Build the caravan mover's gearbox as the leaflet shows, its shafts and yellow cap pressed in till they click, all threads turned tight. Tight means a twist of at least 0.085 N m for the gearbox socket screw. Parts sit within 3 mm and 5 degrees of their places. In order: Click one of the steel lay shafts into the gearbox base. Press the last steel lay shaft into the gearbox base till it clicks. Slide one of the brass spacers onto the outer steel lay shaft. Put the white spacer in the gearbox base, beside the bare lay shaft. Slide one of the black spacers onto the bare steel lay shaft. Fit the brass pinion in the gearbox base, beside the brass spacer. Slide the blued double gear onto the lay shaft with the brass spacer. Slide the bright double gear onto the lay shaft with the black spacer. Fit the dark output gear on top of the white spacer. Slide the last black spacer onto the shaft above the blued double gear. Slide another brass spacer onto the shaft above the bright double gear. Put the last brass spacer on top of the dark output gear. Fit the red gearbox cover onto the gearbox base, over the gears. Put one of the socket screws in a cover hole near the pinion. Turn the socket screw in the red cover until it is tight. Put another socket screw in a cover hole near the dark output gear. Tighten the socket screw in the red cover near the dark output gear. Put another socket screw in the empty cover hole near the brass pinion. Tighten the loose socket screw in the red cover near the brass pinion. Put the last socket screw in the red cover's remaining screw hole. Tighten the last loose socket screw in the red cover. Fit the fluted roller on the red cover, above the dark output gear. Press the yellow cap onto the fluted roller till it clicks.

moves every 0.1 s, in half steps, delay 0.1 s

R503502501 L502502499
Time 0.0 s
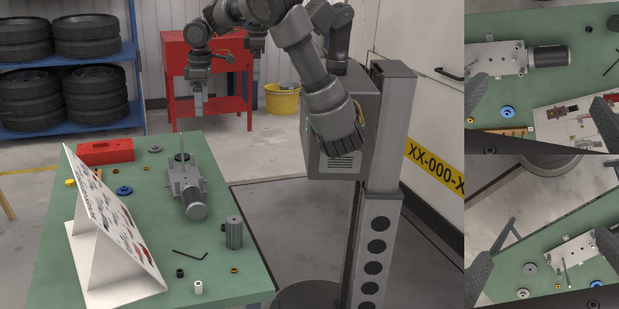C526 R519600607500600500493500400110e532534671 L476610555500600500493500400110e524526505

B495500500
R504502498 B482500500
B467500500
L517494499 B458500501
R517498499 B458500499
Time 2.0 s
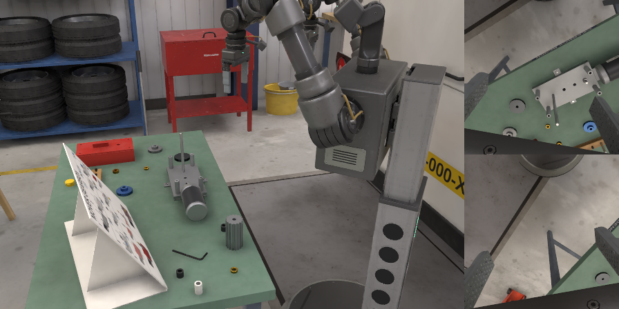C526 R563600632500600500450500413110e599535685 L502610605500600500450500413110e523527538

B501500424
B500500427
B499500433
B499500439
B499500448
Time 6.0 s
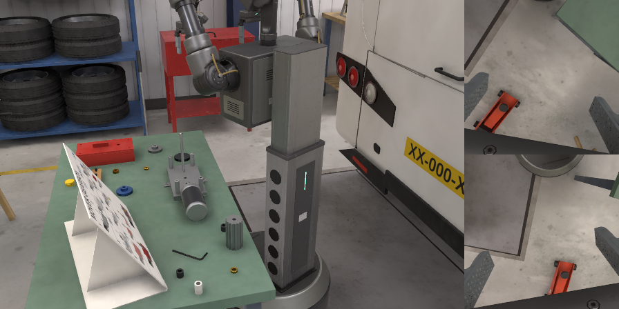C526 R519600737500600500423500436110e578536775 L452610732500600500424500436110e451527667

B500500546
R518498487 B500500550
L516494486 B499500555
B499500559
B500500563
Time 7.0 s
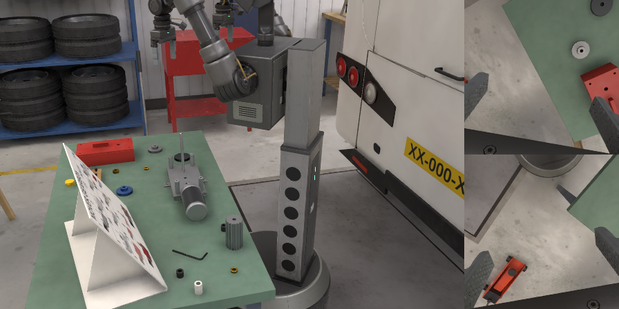C526 R487600718500600500460500408110e525534776 L430610684500600500460500408110e457526624

B500500582
B500500584
B500500583
B500500585
B500500585
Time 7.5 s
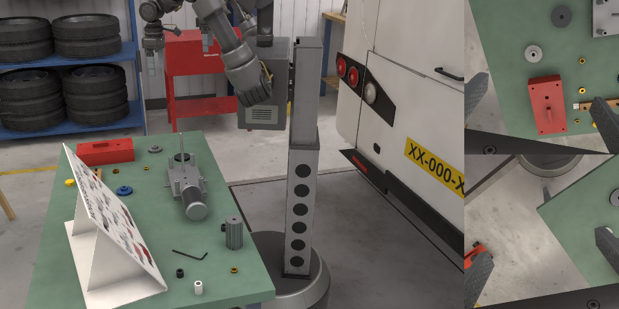C526 R473600700500600500490500400110e491534765 L429610650500600500490500400110e473526600

B500500586
B500500585
B500501583
B499501582
B499500580
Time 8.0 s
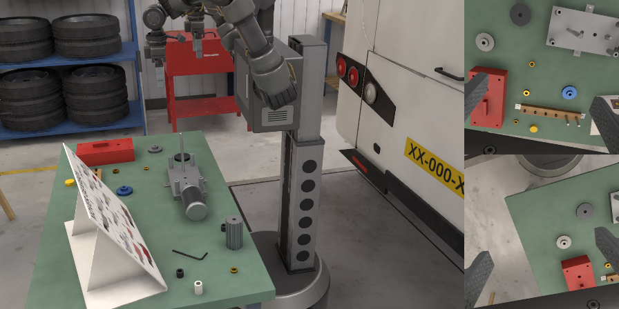C526 R464600677500600500521500402110e461534744 L438610615500600500522500402110e495526581

B500500576
B500500572
B500500566
B500500562
B500500559
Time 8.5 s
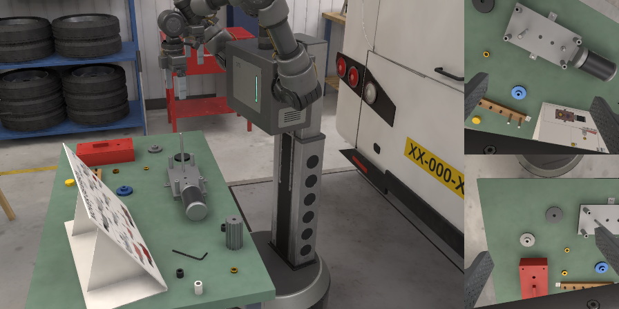C526 R463600654500600500547500412110e441534718 L455610588500600500547500412110e520526571

B500500555
B500500550
B500500543
L500500504 B500500537
B500500531
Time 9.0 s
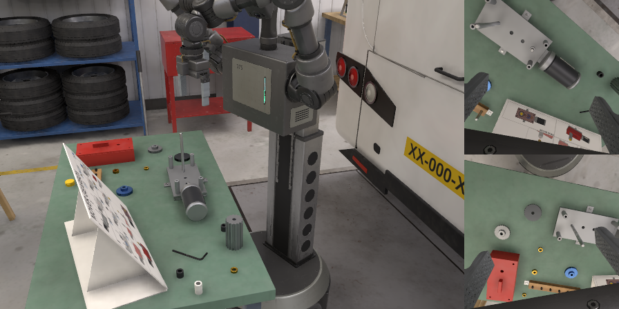C526 R466600639500600500563500422110e432534697 L470610573500600500563500422110e538526569

R502502504 B500500525
R502502504 B500500520
B500500513
R502502504 L502502504 B500500507
hold
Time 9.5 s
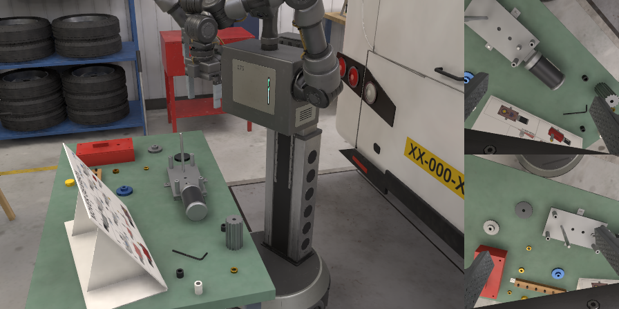C526 R468600634500600500569500428110e429534687 L477610567500600500569500428110e546526569

hold
hold
hold
R502502499
R492510493500506500500e500500496 L506502499500494500500
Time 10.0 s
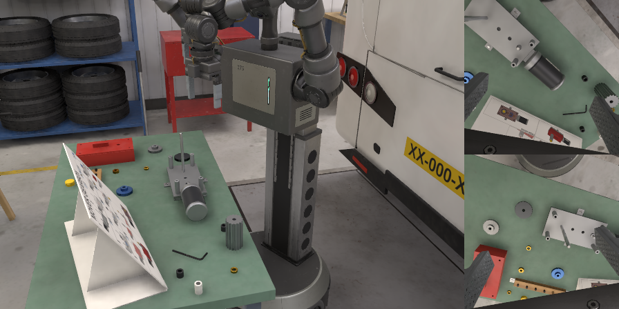C526 R468600634500600500569500428110e429534687 L477610568500600500569500428110e546526569

R482518484502514499460e503498497 L509504496500486500500
R469530470503524497460e502500490 L512506492500478500500
R458538458503532497460e493510475 L515506491500470500500
R450542450504536494460e480522461 L516508488500466500500
R448546449504538494460e481522458 L516508486500464500500e502512471
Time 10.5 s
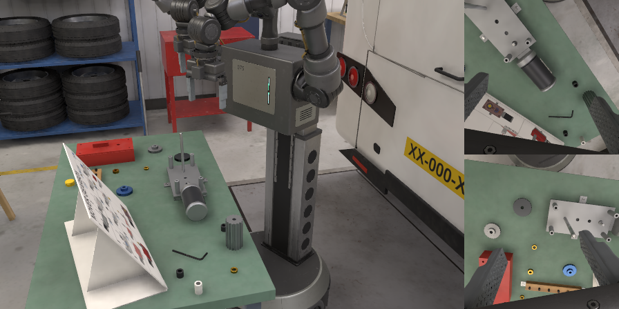C526 R460607626503600502553500416071e429535685 L480611566500600500581500442110e548527566

R445548448502538495466e484520461 L518508487500464500500e500518462
R445546448500538496500e479526459 L519508489500464500500
R445544448500538496500e473536455 L518508487500464500500
R445546448501540493500e472540454 L518506487500462500500e502516471
R443548449499540494500 L518506487500462500500e501522464
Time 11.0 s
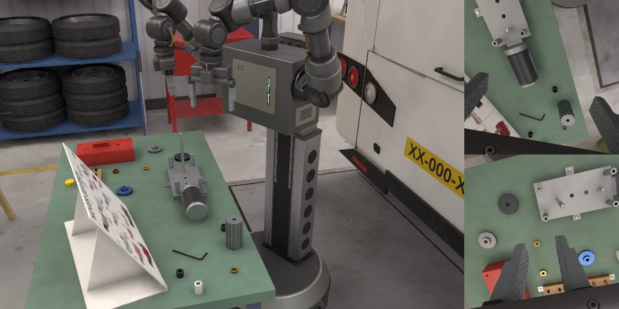C526 R445619612510599502521500402030e424541675 L484613562500600500596500472110e551529559

R443546447499540494500 L517508485500464500500e503518468
R445544448499538494500 L517508485500464500500
R445546448499538494500 L518506487500464500500
R446546450497538495500 L518508487500464500500
R445546448497538495500 L518508487500464500500
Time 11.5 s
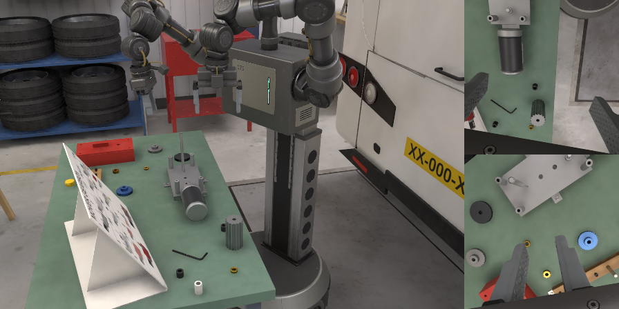C526 R429631598517599498485501401030e417552665 L488614558500600501600500506110e554533552

R445544448497538495500 L517508485499464498500
R445544448496538495500 L519506484500464500500
R443546447496538495500 L519508484498462501500
R443546449496538495500 L517508485498464501500
R444546451496540495500 L517506485500464500500
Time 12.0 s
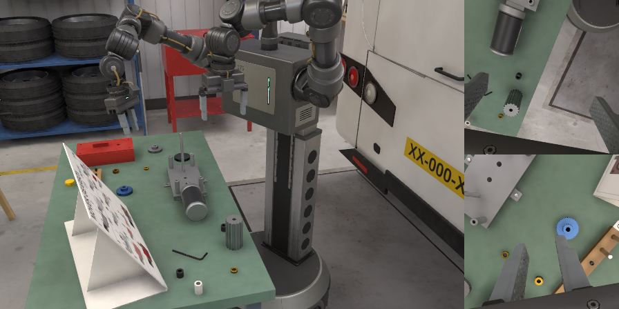C526 R414643583520597490452501412030e413565656 L493616553500600500592500540110e558535547

R443544449494540496500 L517506485500464500500
R443544449494538496500 L519508484500462500500
R443546449494538496500 L519508484500464500500
R443546449494538496500 L521508484500464500500
R445544448492538497500 L518508483500464500500
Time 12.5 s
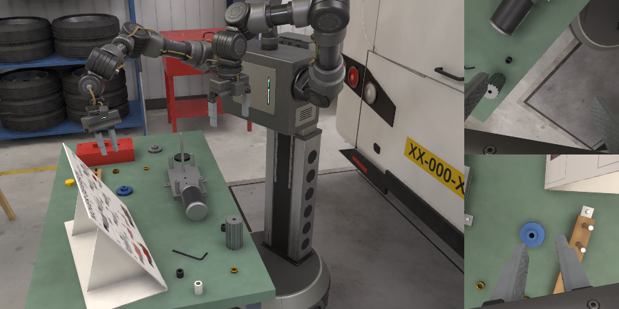C526 R398655570519596479424501435030e412578645 L497618549500600500573500568110e562538543

R446546450492538497500 L518508483500464500500e507506490
R449550456492536497500 L519506484500462500500
R467548471495524498500 L519506484500462500500
R484542485496512502500e521556464 L521508484500464500500
R498524496498504501500e512534479 L519508484500466500500
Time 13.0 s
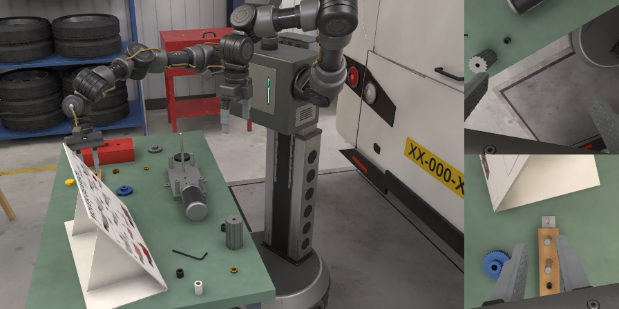C526 R385667558514594470409501459030e416594633 L501619544500600500546500589110e566539540

R505510502 L518506487500470500500
L515504491500476500500
R504500505 L510504493499482498500
L505502497499490498500
L503502501
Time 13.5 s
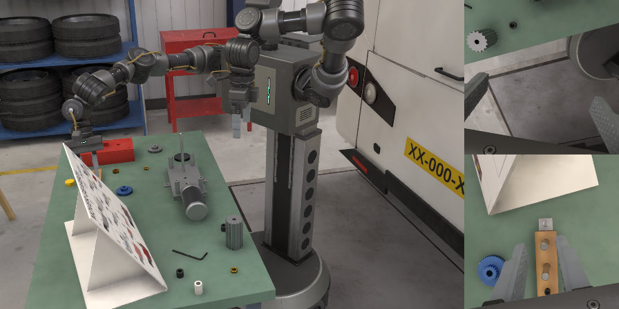C526 R385669558514594469408500460030e417598631 L505621540500600500524500597110e570542538

hold
hold
hold
hold
R507502506
R510502508 L503502503
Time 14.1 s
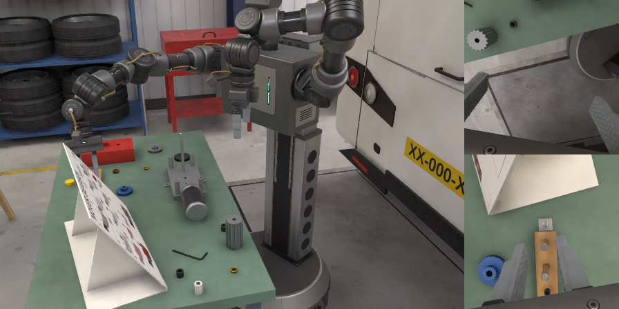C526 R385669558514594469409500460030e417598631 L505621540500600500524500597110e569542538

hold
hold
hold
R503518505
R501536506
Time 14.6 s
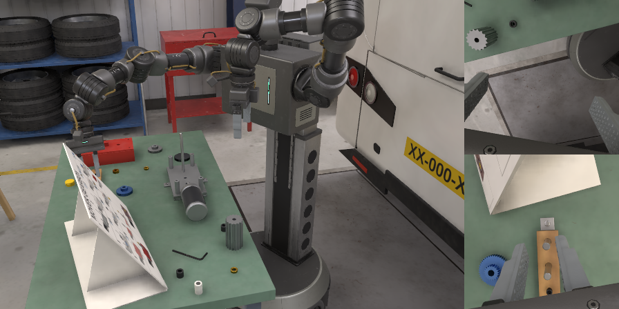C526 R386670558514594469409500460030e416597633 L505621540500600500524500597110e570542537

R501548506
R500548504
R503540505
R504526505
R504514505
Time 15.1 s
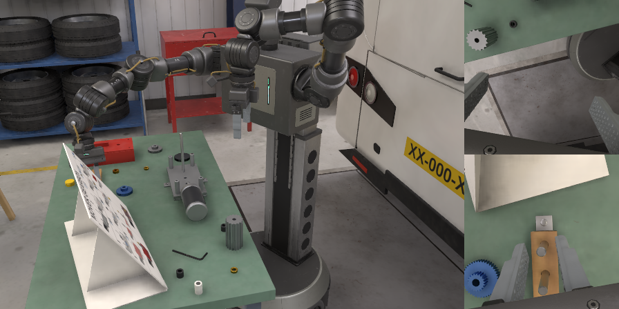C526 R385681558514594469409500460030e416604632 L505621540500600500524500597110e570542537

R504504505
hold
R504500505500500500470
hold
hold
hold
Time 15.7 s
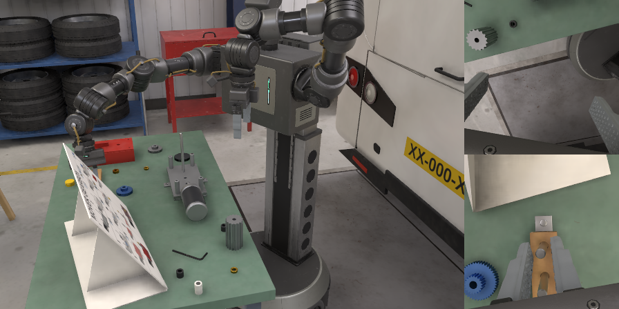C526 R385682558514594469409500460013e416605632 L505621540500600500524500597110e570542537

hold
hold
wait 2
R505484506
R507464506
R515440509498502501500
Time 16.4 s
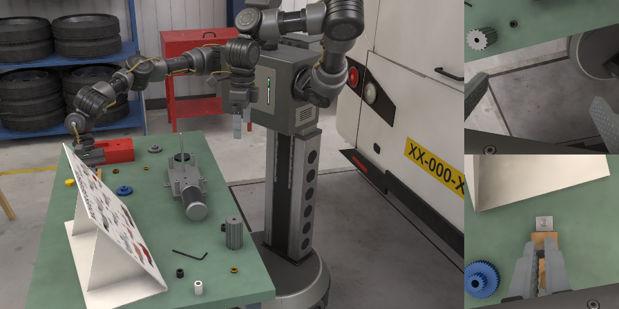C526 R385679558514594469409500460008e416604632 L505621540500600500524500597110e570542537

R528430513500506500500
R555438523502510499500
R580458529502516499500 L502500504
R595476533500518500500
R605486537500520500500
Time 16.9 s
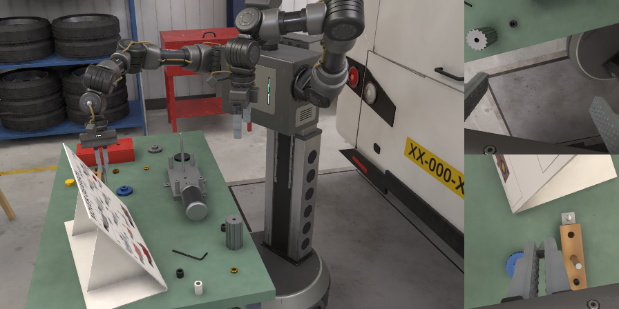C526 R397665562510594468405500469008e408592644 L505621540500600500524500597110e570542537

R608492538499520498500
R612494536499522498500
R609494535502522499500
R610494537502520499500
R610494537502520499500e519474478
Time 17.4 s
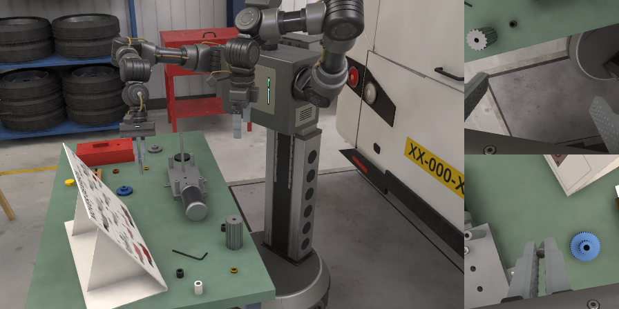C526 R425662572503594466401499488008e403591653 L505621540500600500524500597110e570542537

R610496537502522499500e529464467
R606502534502522499500e533472458
R605514535502520499500e540468453
R586538529502516499500e538488449
R560562521502512499500e526522452
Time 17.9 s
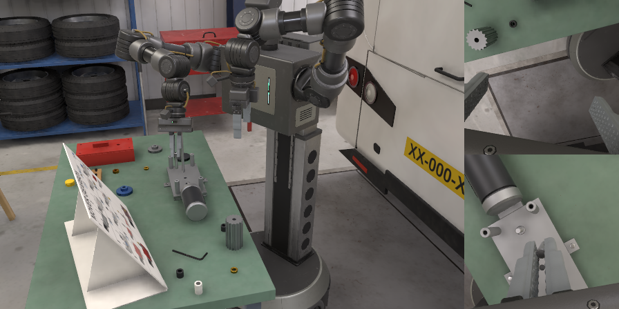C526 R453663581497594466400499506008e410583645 L505621540500600500524500597110e570542538

R533568514501508497500e511544466
R511554506
R503534503
hold
hold
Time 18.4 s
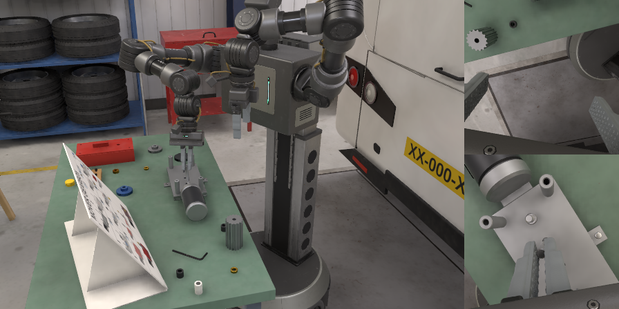C526 R459676583497594467401500511008e414590637 L505621540500600500524500597110e570541537

hold
hold
hold
hold
hold
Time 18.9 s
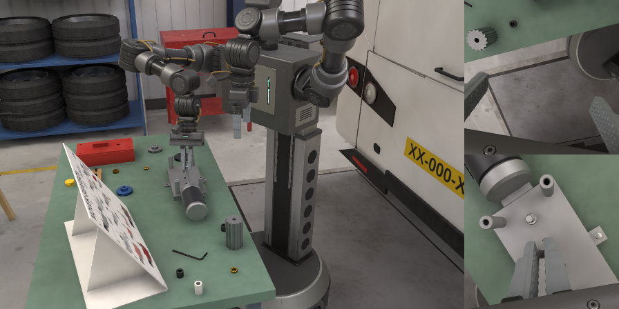C526 R459676583497594467401500511008e414590637 L505621540500600500524500597110e570541537

R500500500
hold
hold
R498508501
R498514501
R500516500
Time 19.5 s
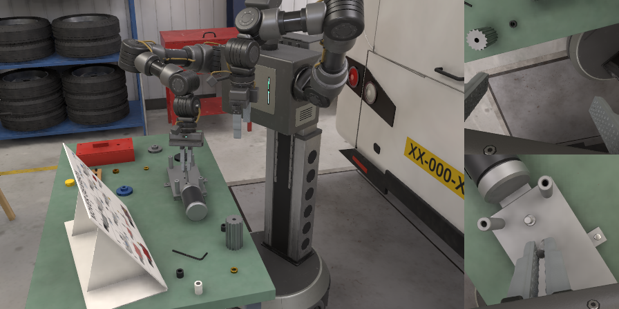C526 R458677583496594467401500511008e414590637 L505621540500600500524500597110e570541537

R501514502
R501514502
R503512501498500501500
R503512501
R502512504
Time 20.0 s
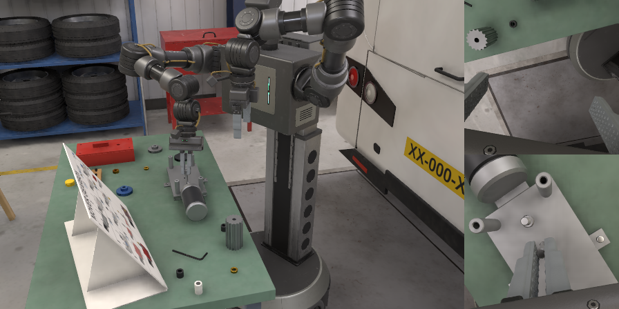C526 R458680583496594466401500511008e413593637 L505621540500600500524500597110e570541537

R501514502
R501516502
R501516502
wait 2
R501506502
R501500502
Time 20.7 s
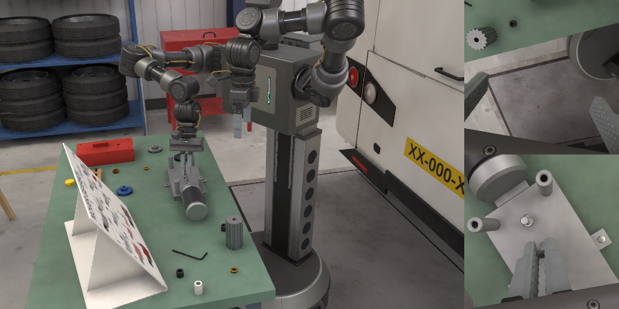C526 R458681583496594466401500511008e413595637 L506621540500600500524500597110e570541537

R501498502
hold
hold
R502500504500500500500
hold
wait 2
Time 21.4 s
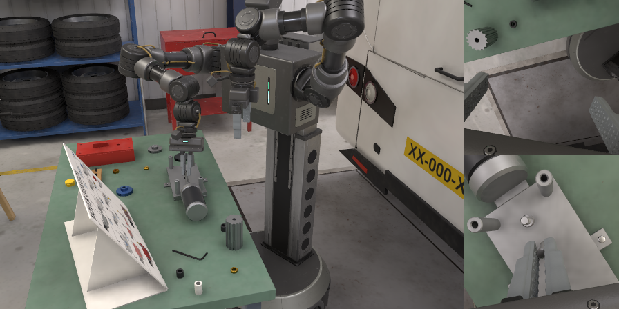C526 R458681583496594466401500511008e413594637 L505621540500600500524500597110e570541537

R501500502500500500510
R501498502
hold
hold
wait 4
R503484501
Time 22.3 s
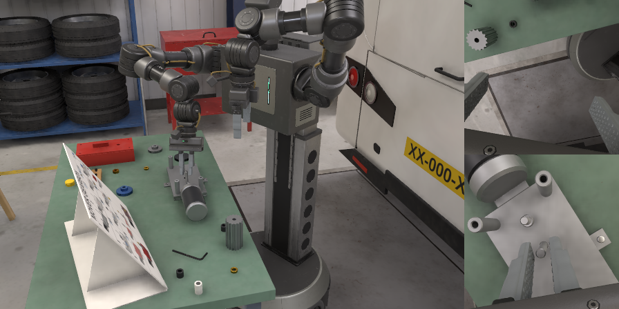C526 R458681583496594466401500511018e413594637 L505621540500600500524500597110e570541537

R501462502
R498438501
R491422500501496502512
R471422494498488501500
R445436490496480500500
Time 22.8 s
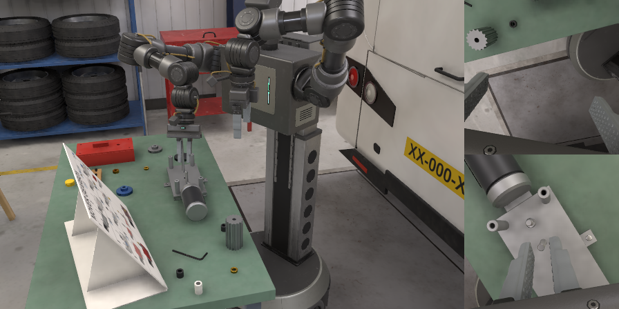C526 R456667582497594466400499509018e413585640 L505621540500600500524500597110e570541537

R418462485493474499500
R402488484493468499500
R395504483491466500500e456532567
R397508482491464500500
R399508481491464500500
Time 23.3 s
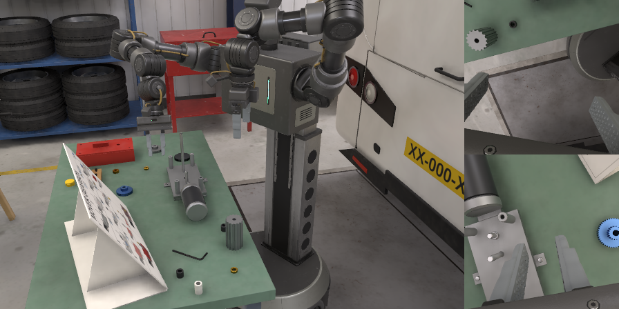C526 R433660577507592461402500482030e402585658 L505621540500600500524500597110e570542537

R400508480490466498500
R399508481490466498500
R399510481490464498500
R399510483492464497500
R401510482492466497500
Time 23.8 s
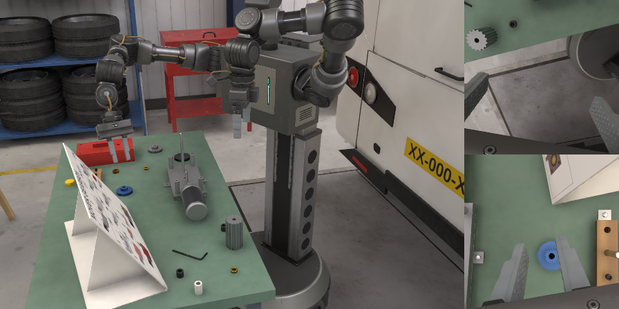C526 R405662572523588459413500451030e398592664 L505621540500600500524500597110e570541537

R404512483492468497500
R413516483494472496500e547522397
R442522489495480498500
R473526495496488502500
R494522501
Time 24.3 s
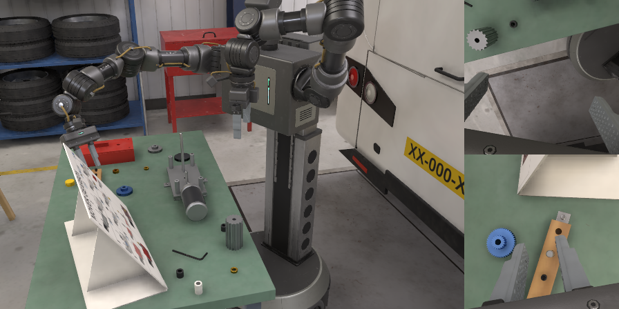C526 R383667568537585462427500431030e406595646 L505621540500600500524500597110e570542538

hold
hold
hold
hold
hold
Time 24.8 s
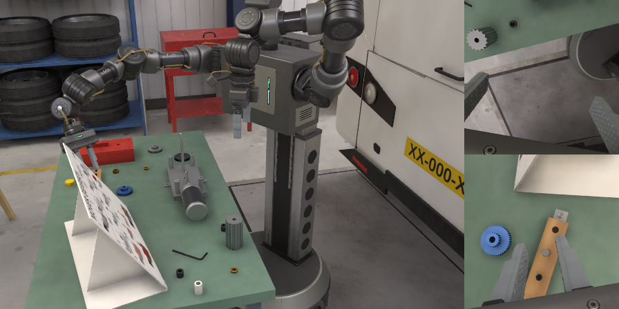C526 R383669567537585462428500431030e407598644 L505621540500600500524500597110e570542537

R504502505
R505502506
hold
hold
hold
R505518502
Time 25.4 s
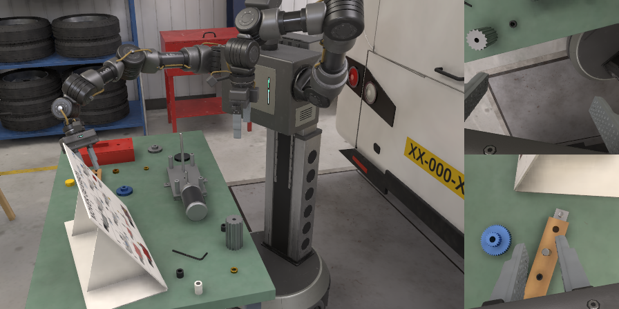C526 R383669568536585462428500431030e406598645 L505621540500600500524500597110e570542537

R506536504
R504548505
R502548504
R503540503
R503526503
